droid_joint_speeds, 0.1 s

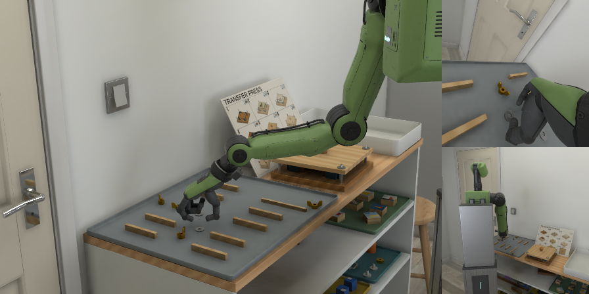R joints 12 5 73 -47 8, 553 -203 25, 1 0 -100, 99 -13 0, 17, tips 17 24 107, 17 69 108, 6 43 74, -10 40 66. Torso joints 910. Base. Camera 631 1408 766, -8 -95 -31, -100 9 -2

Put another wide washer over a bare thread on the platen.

[0.06, -0.01, -0.25, 0.15, 0.03, 0.82, 0.000, 0.000, 0.000, 0.000, 0.000, 0.000, 0.000, 0.000, 0.000, 0.000, 0.000, 0.000, 0.000, 0.000, 0.000, 0.00]
